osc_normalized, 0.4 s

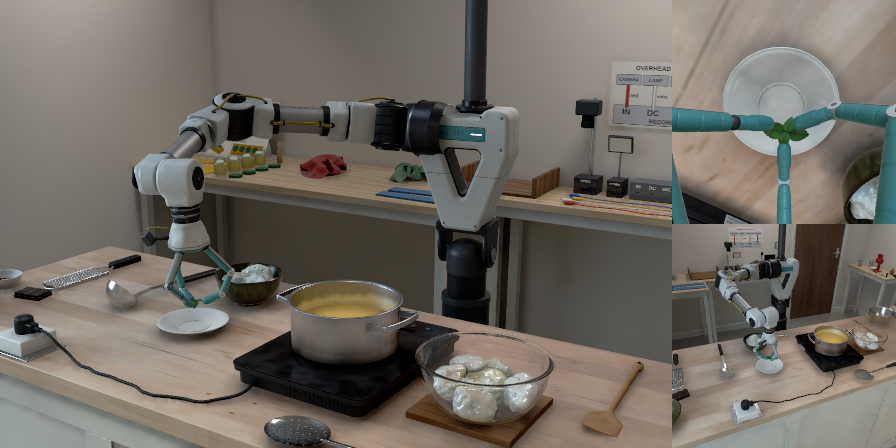R 599 -369 32, -3 4 -100, -100 -10 2, 25, tips 0 -19 166, 16 8 166, -18 10 167. Base. Camera 1867 720 646, -83 -49 -25, -51 86 -1

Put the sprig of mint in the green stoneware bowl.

[0.003, -0.002, 0.002, 0.000, 0.000, 0.000, 0.88, 0.000, 0.000, 0.000, 0.000, 0.000, 0.000, 0.000, 0.000, 0.000, 0.000, 0.000, 0.000]
